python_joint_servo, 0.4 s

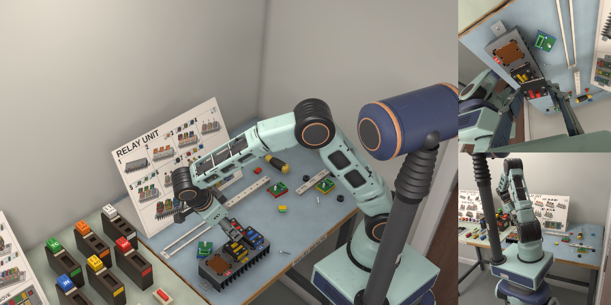R joints -45 33 8 96 -20 79 -23, 342 263 142, -5 -50 -86, 100 -9 0, 57. Torso joints 365. Base. Camera -496 985 1382, 58 -49 -65, -62 -78 4
arm.servo_j([-0.793, 0.571, 0.131, 1.675, -0.345, 1.377, -0.409])
arm.gripper.move(0.057)
torso.move(0.365)
base.move(0.000, 0.000, 0.000)

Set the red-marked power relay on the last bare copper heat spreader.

arm.servo_j([-0.921, 0.676, 0.193, 1.580, -0.399, 1.381, -0.395])
arm.gripper.move(0.049)
